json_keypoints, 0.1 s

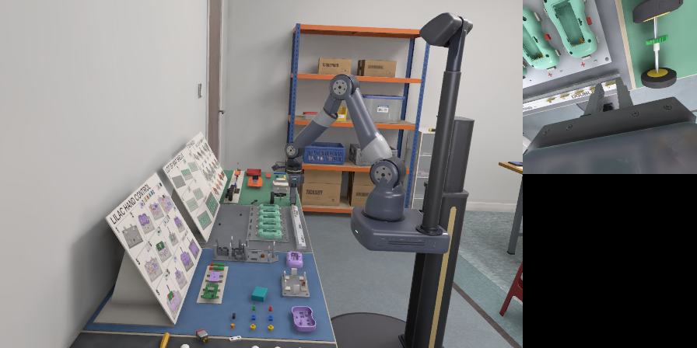R 397 -218 43, -1 1 -100, 0 -100 -1, 25. Base. Camera 542 1524 582, 0 -97 -24, -100 -1 4
{"arm": {"points": [397.5, -218.7, 162.7, 396.6, -195.5, 42.9, 396.6, -240.1, 42.5]}, "base": [0.0, 0.0, 0.000]}

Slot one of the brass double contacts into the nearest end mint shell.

{"arm": {"points": [396.8, -219.1, 161.3, 396.1, -196.4, 41.4, 396.2, -241.0, 41.2]}}
